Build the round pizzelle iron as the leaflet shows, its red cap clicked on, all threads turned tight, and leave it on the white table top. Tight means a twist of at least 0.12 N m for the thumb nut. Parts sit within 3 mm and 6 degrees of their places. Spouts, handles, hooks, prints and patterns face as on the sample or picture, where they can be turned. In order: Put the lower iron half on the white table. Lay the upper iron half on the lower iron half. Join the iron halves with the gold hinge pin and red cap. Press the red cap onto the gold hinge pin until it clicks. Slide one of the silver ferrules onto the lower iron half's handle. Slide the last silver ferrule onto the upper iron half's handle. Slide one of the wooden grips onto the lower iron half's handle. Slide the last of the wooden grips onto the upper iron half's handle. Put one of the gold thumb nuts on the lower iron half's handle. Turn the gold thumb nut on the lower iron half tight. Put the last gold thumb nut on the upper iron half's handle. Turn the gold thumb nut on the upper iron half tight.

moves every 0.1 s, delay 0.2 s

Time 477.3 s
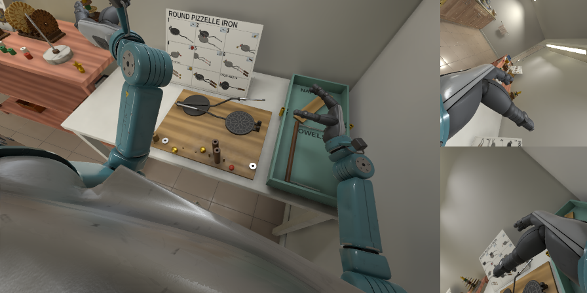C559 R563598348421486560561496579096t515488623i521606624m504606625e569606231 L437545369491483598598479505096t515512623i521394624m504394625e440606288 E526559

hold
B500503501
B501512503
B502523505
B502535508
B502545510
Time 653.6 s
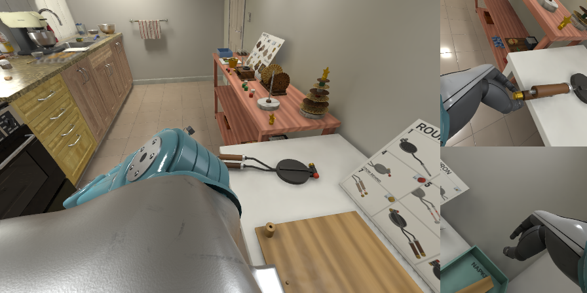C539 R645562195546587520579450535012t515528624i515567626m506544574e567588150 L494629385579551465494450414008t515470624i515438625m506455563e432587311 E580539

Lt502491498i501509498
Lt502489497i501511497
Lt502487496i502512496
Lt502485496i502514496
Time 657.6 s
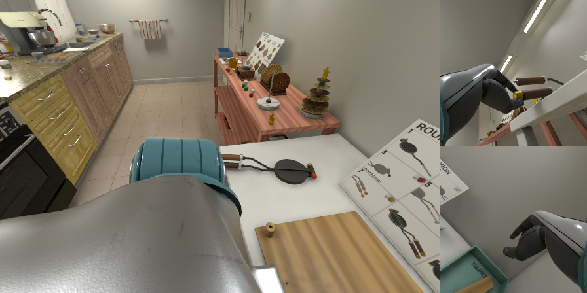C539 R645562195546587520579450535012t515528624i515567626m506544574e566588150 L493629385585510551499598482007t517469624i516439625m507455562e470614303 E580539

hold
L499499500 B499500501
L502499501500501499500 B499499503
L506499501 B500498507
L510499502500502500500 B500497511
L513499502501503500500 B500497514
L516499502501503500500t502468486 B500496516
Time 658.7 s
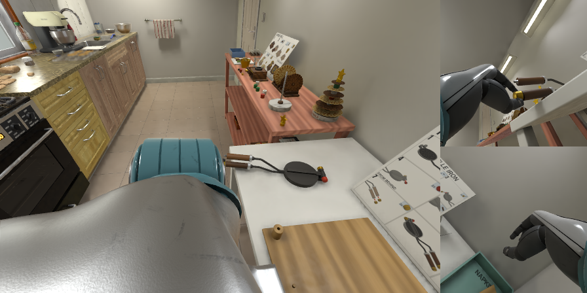C539 R645562195546587520579450535012t515528624i515567626m506544574e566588150 L503629386589510545498598483007t516469624i516439625m507455562e475614306 E580539

L523499502500504500500 B500495521
L522499501500504500500 B500495520
L520499500500504500500 B500496519
L518500500500503500500 B500496516
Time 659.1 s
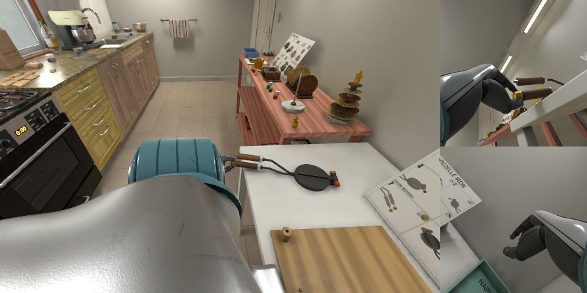C539 R645562195546587520579450535012t515528624i515567626m506544574e566588150 L513629386591510539497598483007t516469624i516439625m507455562e478614308 E580539

L515499500500503500500 B499497514
L512499500 B499497511
L507499500500502500500t503471488i505528487 B500498507
L503499500t503468486i505531485 B500499504
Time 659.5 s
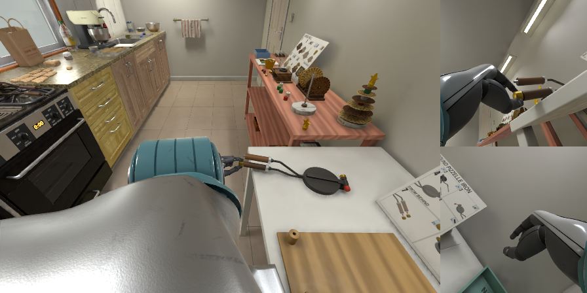C539 R645562195546587520579450535012t515528624i515567626m506544574e566588150 L521629386593510535496598483007t516469624i516439625m507455562e482614310 E580539

hold
hold
hold
hold
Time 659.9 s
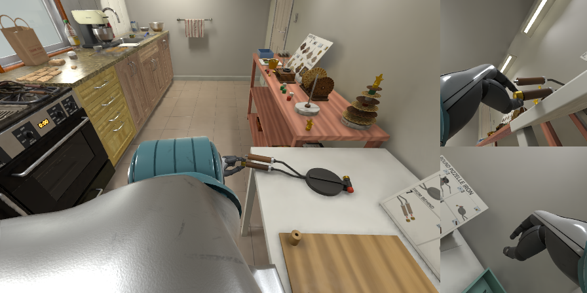C539 R645562195546587520579450535012t515528624i515567626m506544574e566588150 L523629386594510533496598483007t516469624i517439625m507455562e482614310 E580539

L500500500t502483494i502517494
Lt500499500i499500500
L500499499499500500500t500501500i500499500
Lt500501500i500498500
L500500499498500501500t500501500i500498500
L500499499494500502500t500501500i500497500
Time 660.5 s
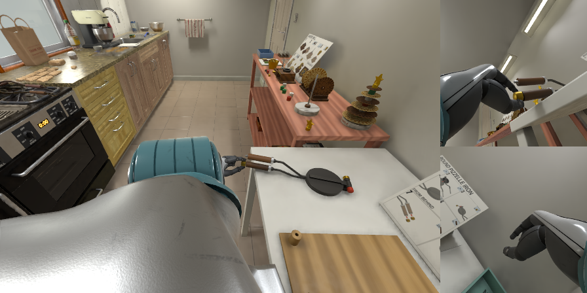C539 R645562195546587520579450535012t515528624i515567626m506544574e566588150 L523629386594510533496598482011t515472624i517437626m507455562e482614309 E580539

L501498499480501506500t501506500i500493500m500501504
L501497501466502510500t500505500i499494500m500501506
L500496502459501512500m500500506
L500496503457500512500t500501500m500500506
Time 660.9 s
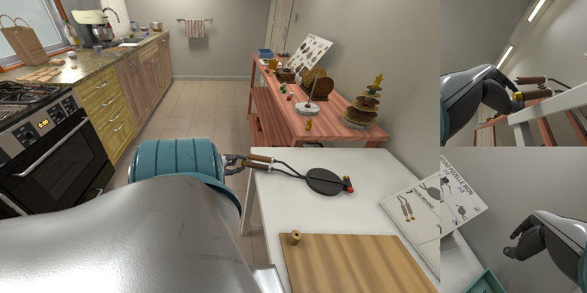C539 R645562195546587520579450535012t515528624i515567626m506544574e566588150 L523629386593527527487589456018t515476625i516431626m507456566e479616300 E580539

L500496503459499511500m500500506
L500497503463499510500m500500502
L501498504465499510500m500500502
L501499504464499510500m500500502
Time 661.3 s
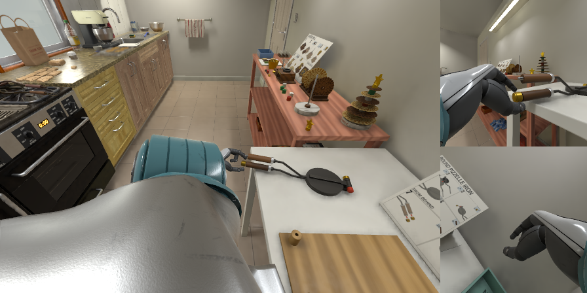C539 R645562195546587520579450535012t515528624i515567626m506544574e566588150 L523629386587549506476552418019t515477624i516430626m507457572e466614295 E580539

L501499504461499511500
L501500504456500512500
L501502505451499513500
L501503506447499515500
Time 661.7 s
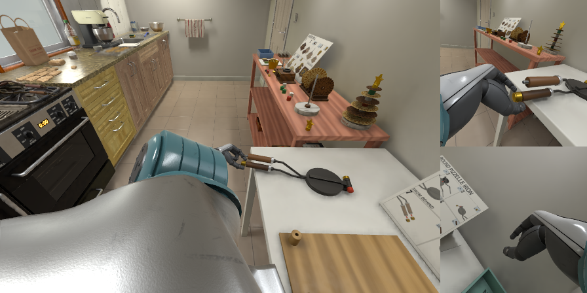C539 R645562195546587520579450535012t515528624i515567626m506544574e567588150 L523628387578558476472498404019t515478624i516430626m507457574e448603307 E580539

L502503505447499516500
L502503505451500515500
L501502503458500513500
L500500502475500507500
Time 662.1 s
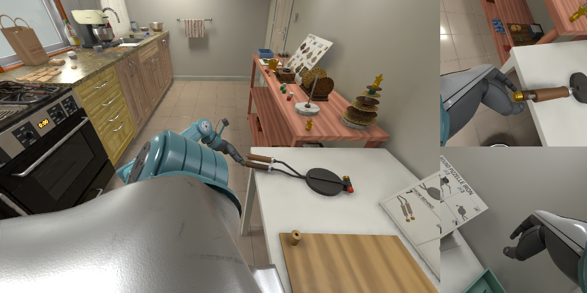C539 R645562195546587520579450535012t515528624i515567626m506544574e566588150 L523629387568540438481428433019t515478624i516430626m507457574e449588333 E580539

hold
L499500500499500501500
hold
hold
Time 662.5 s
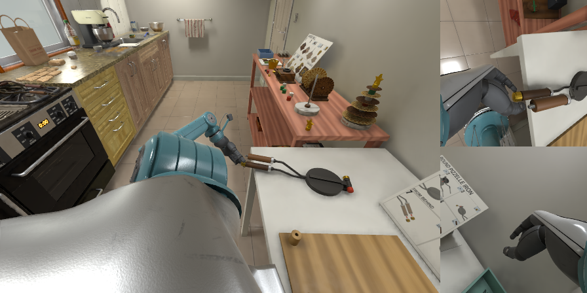C539 R645562195546587520579450535012t515528624i515567626m506544574e566588150 L523629387565524428488410459019t515478624i516430626m507457574e460582346 E580539

hold
Lt500499500i500502500
L500500500501500500500t500493500i500506500
Lt500492500
L500500500502500500500t500495500i500506500
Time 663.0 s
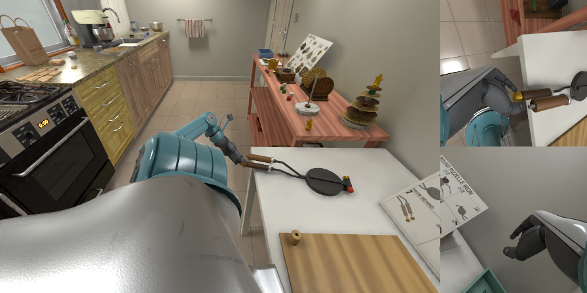C539 R645562195546587520579450535012t515528624i515567626m506544574e566588150 L523629387565525428489410459018t515477624i516431626m507457574e460582346 E580539

L500500500506500499500t500495500i500505500
L500499499522501494500t500499499i500503499
L500497497539501488500t500494498i501507498m500500498
L498496496549500485500t501488496i502510496m500500497
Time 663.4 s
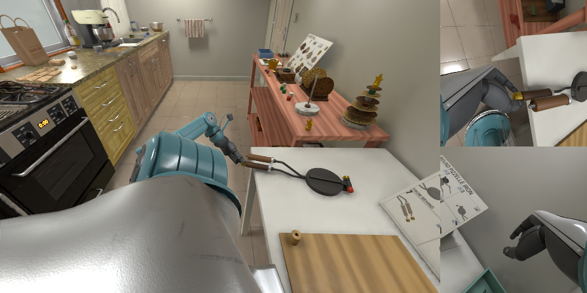C539 R645562195546587520579450535012t515528624i515567626m506544574e566588150 L523629387565530430487413452009t515471625i515437626m507456574e458582345 E580539

L498496495552500484500t501486496i502511496m500500497
L498496495552500485500i501511496m500500497
L498497495551500485500t500488497m500500497
L498499495545500487500m500500497
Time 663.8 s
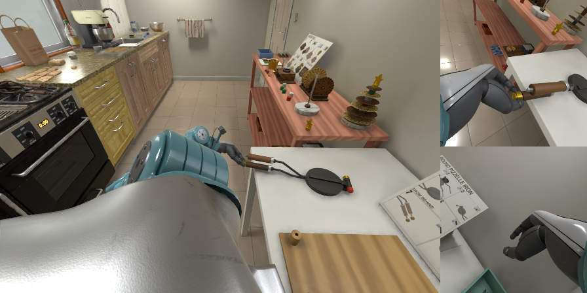C539 R645562195546587520579450535012t515528624i515567626m506544574e566588150 L523629387573555460474469408007t516470624i516438625m507456571e445593324 E580539

L499500496538500488500i502512497m500500497
L499501497534500490500
L499501497534501490500m500500497
L499502497536501490500
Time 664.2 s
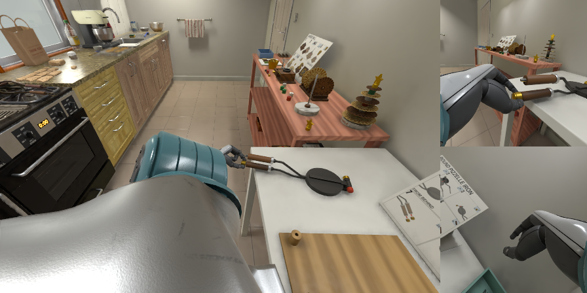C539 R645562195546587520579450535012t515528624i515567626m506544574e566588150 L523629386584555496474533409007t516470624i515438625m507456568e451607301 E580539

L499503497539501489500m500500497
L499503497542501489500
L499505498544501488500
L499503499534500491500m500499499
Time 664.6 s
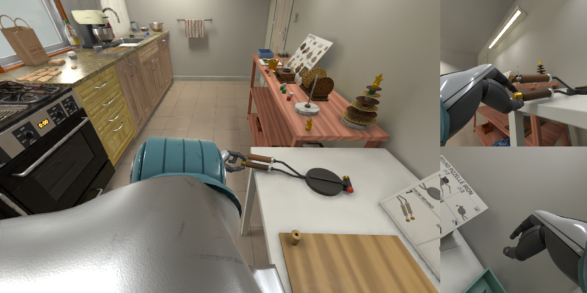C539 R645562195546587520579450535012t515528624i515567626m506544574e566588150 L523629386591536521483578440007t516470624i516438625m507456564e471615295 E580539

L500501500517499496500
hold
hold
hold
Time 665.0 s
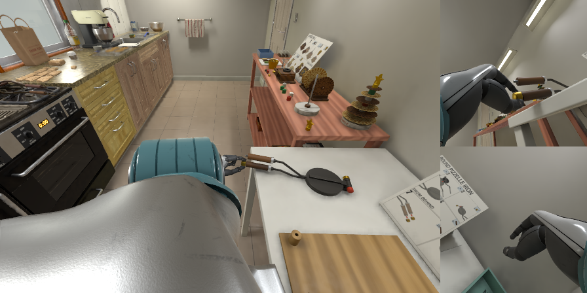C539 R645562195546587520579450535012t515528624i515567626m506544574e566588150 L523629386594515532493597475008t516470624i516439625m507455563e481615306 E580539

Lt500491498i501508498
L500499500499501500500t500497499i500502499
L500499500498501501500t500501500i500499500
L500499500494500502500t500501500i500499500
L500498501478500507500t500501500i500498500
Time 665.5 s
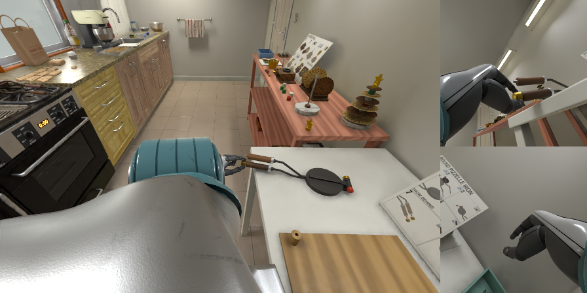C539 R645562195546587520579450535012t515528624i515567626m506544574e566588150 L523629386594516531492596474009t516471624i515438625m507455563e480615306 E580539

L500497502462500511500t500502500i500497500
L500496502457499512500t500506500i500492500m500500502
L501497503460498511500m500502504
L501497503464498510500t500503500m500502507
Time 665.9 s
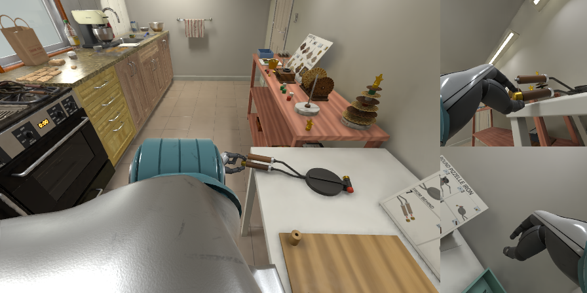C539 R645562195546587520579450535012t515528624i515567626m506544574e566588150 L523629386591537520481578441013t516474624i516435625m507455563e471615295 E580539

L500498503466499510500i500499500m499501507
L500499503466499509500m499500506
L501499504465499509500
L502499504461500510500
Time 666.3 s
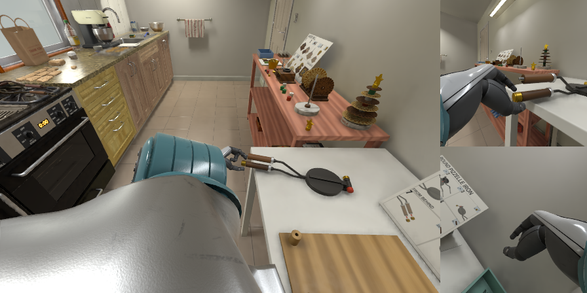C539 R645562195546587520579450535012t515528624i515567626m506544574e566588150 L523629387583555496473534410019t516478624i515429625m506457571e450606302 E580539

L501500505455499512500m500499501
L501502506451499515500m500499501
L501504506448499516500
L501504505448499515500
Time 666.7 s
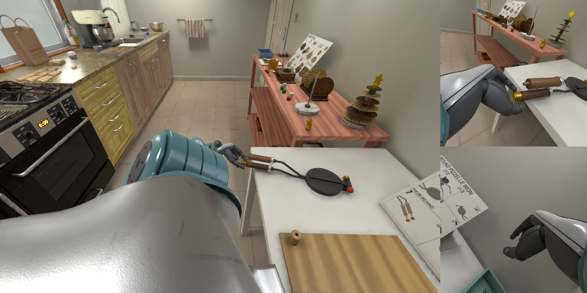C539 R645562195546587520579450535012t515528624i515567626m506544574e566588150 L523628387576557467472482406020t516478624i516429626m506457573e443594317 E580539

L502503504451499515500
L501502502459499513500
L500502502468499510500
L500503501473500508500
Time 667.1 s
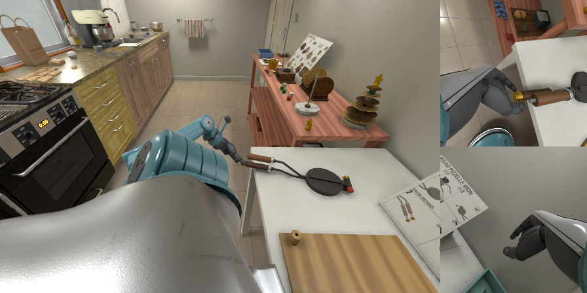C539 R645562195546587520579450535012t515528624i515567626m506544574e566588150 L523630387566533432485418445020t516478624i516429626m506456574e454581342 E580539

L499501501482500506500
L499500501492500503500
hold
hold
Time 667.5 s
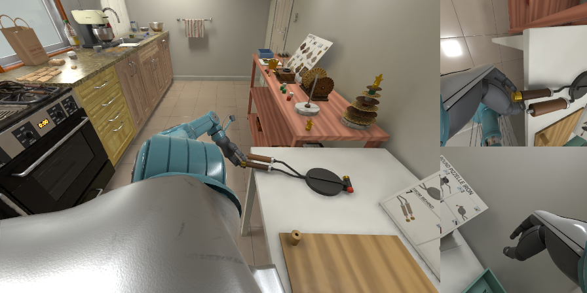C539 R645562195546587520579450535012t515528624i515567626m506544574e566588150 L523629387563512424496402481020t516478624i516429626m506456574e471577353 E580539

hold
L500500500
Lt500498500i500501500
Lt500493500i500507500
Lt500495500i500506500
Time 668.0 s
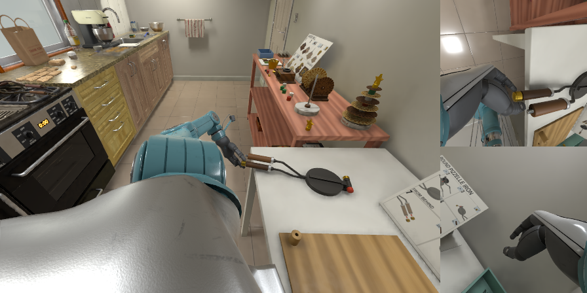C539 R645562195546587520579450535012t515528624i515567626m506544574e566588150 L523629387563511423496402483019t516477624i516429626m506456574e473576354 E580539

L500500500502500499500t500495499i500505499
L500500500504500499500t499498500i499503500
L500500500511500497500t499496500i499500500
L500499499521500494500
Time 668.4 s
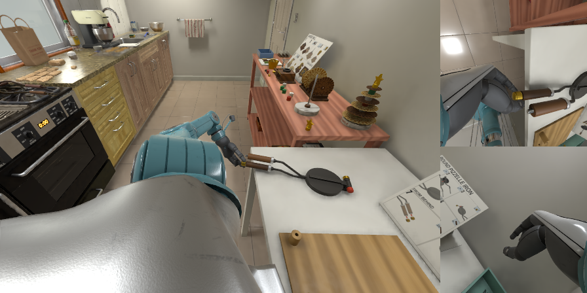C539 R645562195546587520579450535012t515528624i515567626m506544574e566588150 L523629387563512423496402481011t516471624i516435625m506456574e472577353 E580539

L499497498528500492500t500497499i501504499
L499496498535500489500t501492498i502509498m500500498
L500497497544500486500t501488496i502513496m500500497
L499496496551500485500m500500497
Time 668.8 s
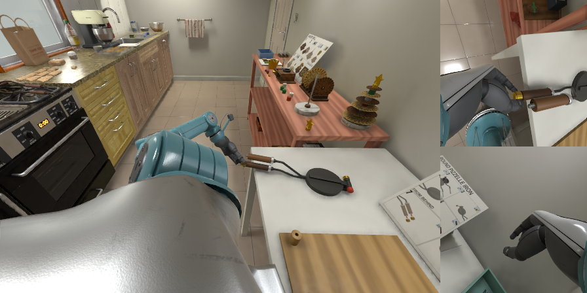C539 R645562195546587520579450535012t515528624i515567626m506544574e566588150 L523629387565534432485418445009t516470624i516437625m506456573e453580343 E580539

L498495495554500484500t500487496i501512496m500500497
L498496495552501484500t500488497m500500497
L499498495547501486500t500489497m500500497
L499499496542500487500m500500497
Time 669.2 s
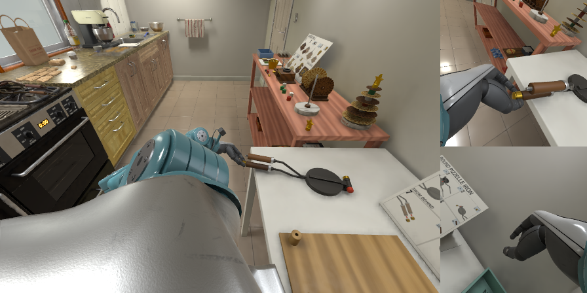C539 R645562195546587520579450535012t515528624i515567626m506544574e566588150 L523629387574556463474473407007t516469624i515437625m506456570e442589324 E580539

L499500497537500488500
L499500497534500490500m500500497
L499500497534500490500
L499502497536501490500m500500497
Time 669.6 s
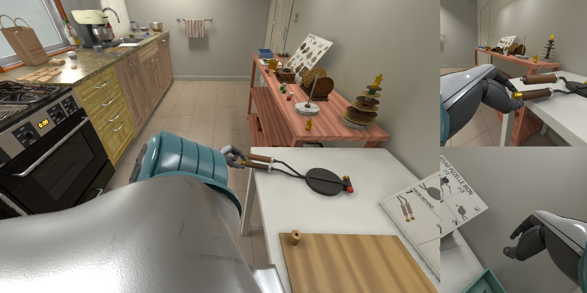C539 R645562195546587520579450535012t515528624i515567626m506544574e566588150 L523629386584555496474534410008t516469624i515438625m506456567e449605302 E580539

L499503497539501489500
L499503497541501488500
L499504497541501488500
L500504498540500489500
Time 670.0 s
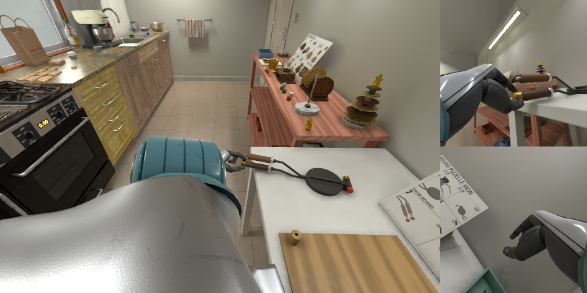C539 R645562195546587520579450535012t515528624i515567626m506544574e566588150 L523629386591536521483579441008t516470624i515438625m506456563e470615295 E580539

L500502499528500493500
hold
hold
hold
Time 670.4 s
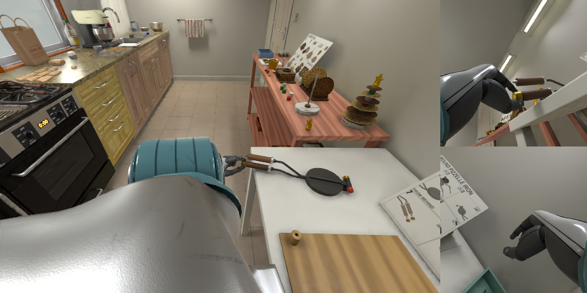C539 R645562195546587520579450535012t515528624i515567626m506544574e566588150 L523629386594510533495598483008t516470624i515438625m506456563e481614309 E580539

hold
Lt500492498i501507498m500499500
Lt500499500i500501500m500499500
L500499500498500501500t500501500i500499500m500501500
L500499500494500502500t500501500i500498500m500501500
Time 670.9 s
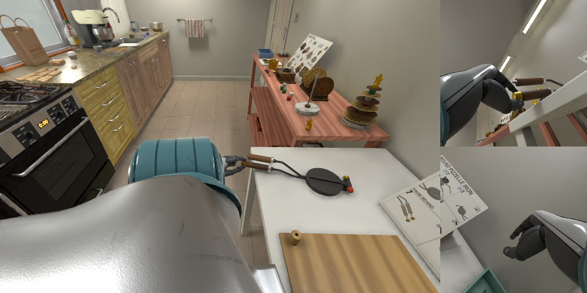C539 R645562195546587520579450535012t515528624i515567626m506544574e566588150 L523629386594511532494598483008t516470624i515438625m506456563e481614310 E580539

L500499500481500506500t500501500i500498500
L500497501467500510500t500502500i500497500
L500496502460499511500t500505500i500495500m500500502
L500496503458498511500i500495500m500500506
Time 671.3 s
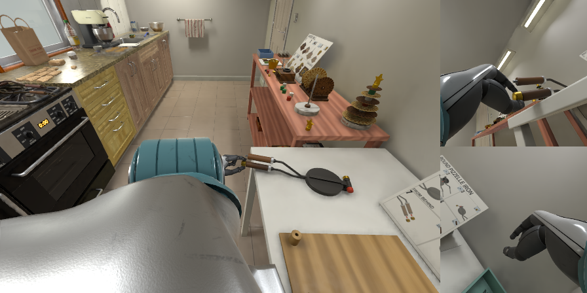C539 R645562195546587520579450535012t515528624i515567626m506544574e566588150 L523629386594519530490595471011t516472624i515436625m506456563e479615305 E580539

L501497503460498511500m500499507e448486494
L501497503463499510500m500500506
L500498503465499510500m500500505
L500499504466499509500
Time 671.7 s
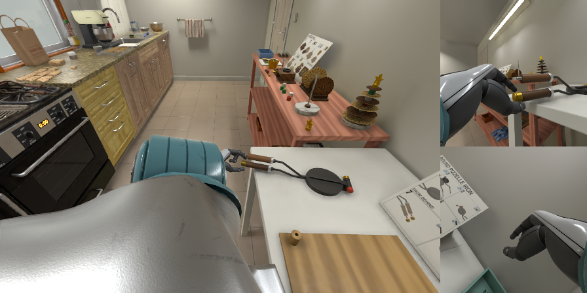C539 R645562195546587520579450535012t515528624i515567626m506544574e566588150 L523629386588547511477560423019t516477624i515430625m506456568e463613295 E580539

L501499504465500509500e463462543
L502500504461500511500m500500501e476461549
L502501505457499513500m500500501e489460555
L501502505451498514500
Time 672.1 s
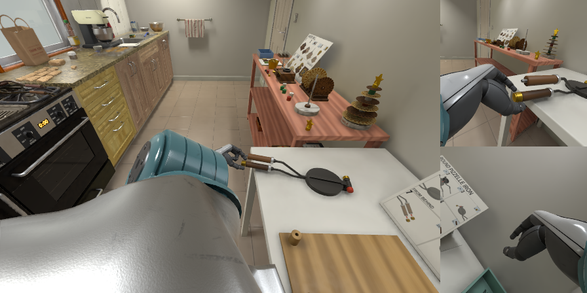C539 R645562195546587520579450535012t515528624i515567626m506544574e567588150 L523628387580558484472512405019t516477624i515430625m506456573e443598309 E580539

L501503505448498515500
L501504505448499515500
L502503504452500514500
L501501503462500512500
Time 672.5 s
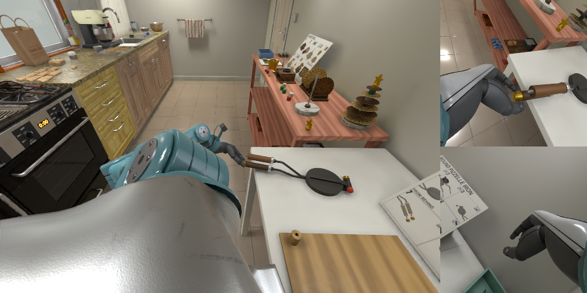C539 R645562195546587520579450535012t515528624i515567626m506544574e567588150 L523629387570548446478443421019t516477624i515430625m506457574e443583333 E580539

L500502502470500510500
L499503500474500508500
L499501501482500506500
L499500501492500503500
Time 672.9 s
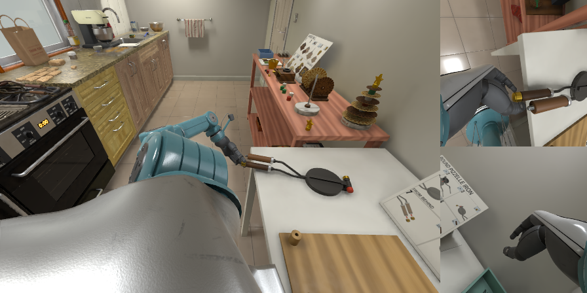C539 R645562195546587520579450535012t515528624i515567626m506544574e566588150 L524629387564520426491406467019t516477624i515430625m506457574e462576351 E580539

hold
hold
hold
hold
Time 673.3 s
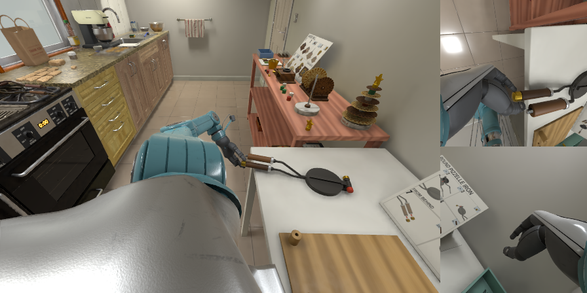C539 R645562195546587520579450535012t515528624i515567626m506544574e566588150 L523629387563511423496401483019t516477624i515430625m506457574e472575354 E580539

Lt500499500i500499500
Lt500494500i500505500
L500500500501500500500t499492500i500510500
L500500500502500499500t500496499i500503499e493497500
L500500500505500498500t500499500i500501500e487497498
L500499499514500496500t500499500i500502500
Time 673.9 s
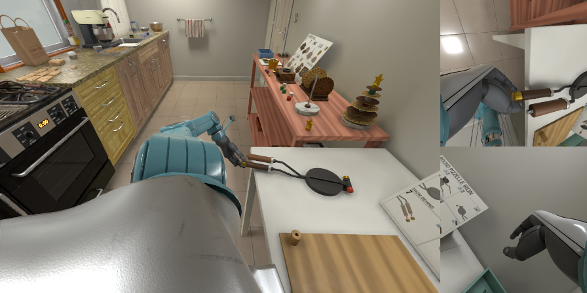C539 R645562195546587520579450535012t515528624i515567626m506544574e566588150 L523629387563511423496402482012t516473625i515434625m506456574e472575354 E580539

L500498499524500493500t500494499i501507499m500500499e455503481
L499497499529500492500t501488497i502512497m500500497
L499497498538500489500t501487496i502512496
L499496497547500486500t500487496m500500497
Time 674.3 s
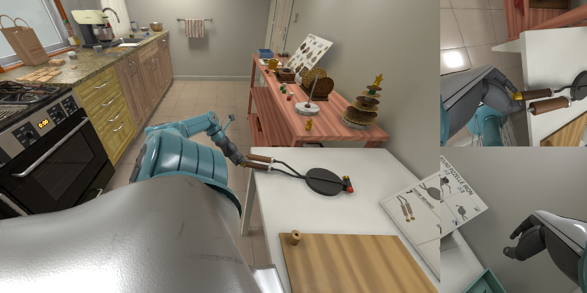C539 R645562195546587520579450535012t515528624i515567626m506544574e567588150 L524629387564526428489410458010t516471624i516437625m506456573e456575348 E580539

L498495495553500484500t501486496m500500497
L498496495554501483500i501510497m500500497
L499497495549501485500t501487497i501511497m500500497
L499499495543500487500
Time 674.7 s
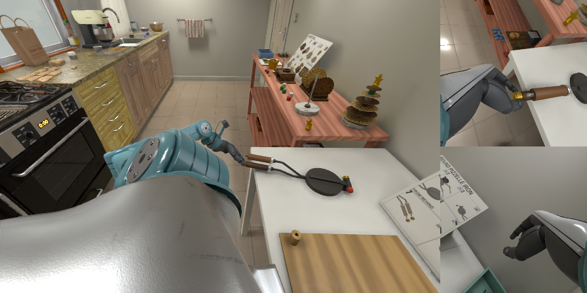C539 R645563195546587520579450535012t515528624i515567626m506544574e566588150 L523629387570551451477451416008t516470624i516438625m507456570e441582332 E580539

L499501496538500488500t500488497i501513496m500500497
L500501496535500489500
L500502496533501490500i502513496m500500497
L501502496533501490500
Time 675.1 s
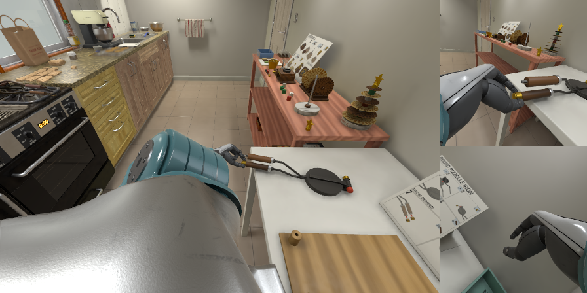C539 R645563195546587520579450535012t515528624i515567626m506544574e566588150 L523628387581558488473517405008t516470624i515437625m507456567e443599307 E580539

L501503497536501489500
L501504496540502488500t500487496m500499499
L501505497542502487500
L501505498541501487500
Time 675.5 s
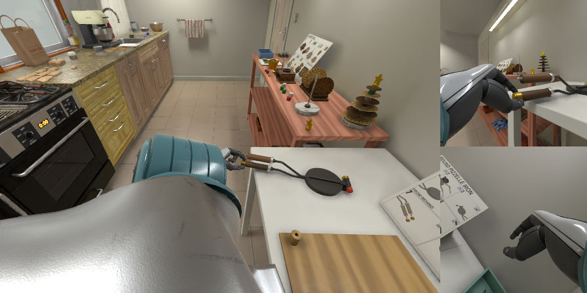C539 R645563195546587520579450535012t515528624i515567626m506544574e566588150 L523629386588546513478564426008t516470624i515438625m507456564e463613295 E580539

L502504499538501488500
L502501499525500492500
L502499499510500496500
Lt498488497i502514496
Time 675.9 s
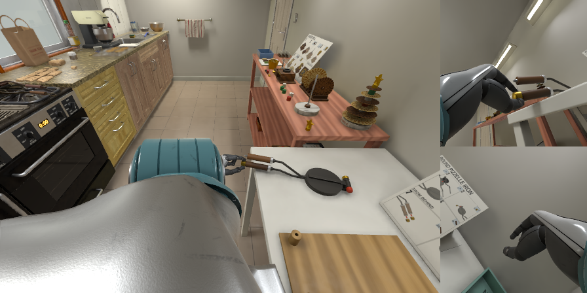C539 R645563195546587520579450535012t515528624i515567626m506544574e566588150 L522629386594514532492598479008t517469624i515437625m507455563e480614309 E580539

hold
Lt498490497i502512496
Lt498493498i501507498
Lt499494499i501506499
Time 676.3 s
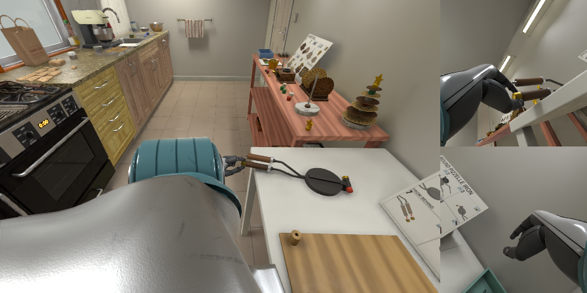C539 R645563195546587520579450535012t515528624i515567626m506544574e566588150 L523629386594511533494598483008t516470624i515438625m507455563e480614309 E580539

L502499500m500500501
hold
Lt500492498i501506498m500500502
L502500500t500490497i501507498m500500501
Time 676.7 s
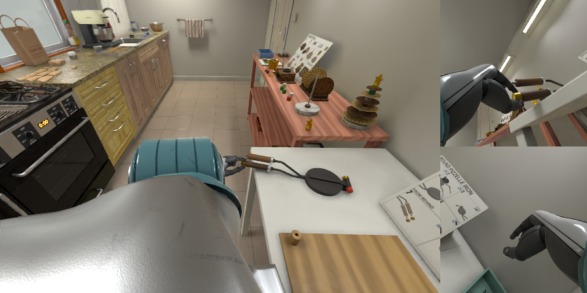C539 R645562195546587520579450535012t515528624i515567626m506544574e566588150 L523629386594511532494598483010t515471625i515438626m507455563e480614309 E580539

Lt501489497i501508498m500500499
Lt501488497i501510497
Lt501494498i501506498
Lt500499500i500501500m500500501
L502499500499501500500t500501500i500499500
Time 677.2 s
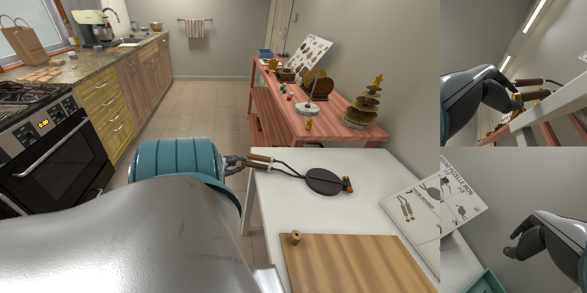C539 R645562195546587520579450535012t515528624i515567626m506544574e567588150 L523629386594511532494598483009t514471625i515438625m507455563e480614310 E580539

L502499500498500501500t500501500i500498500
L502499500490500503500t500502500i500497500
L501498501474500508500t500502500i500497500
L501497501462500511500t501505500i500494500m500501503
L500496502458499512500t501504500m500502504
